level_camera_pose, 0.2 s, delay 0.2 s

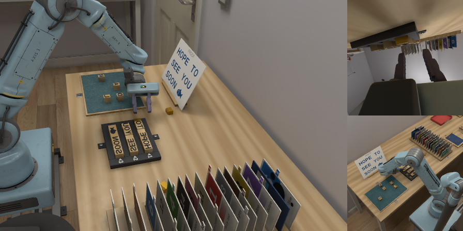R -92 583 850, 13 55 -83, 99 -1 15, 34. Camera 632, 3 58 82, 100 -5 0
R477646463513555417599499515034

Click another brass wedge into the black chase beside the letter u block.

R490643472478588457588499453034
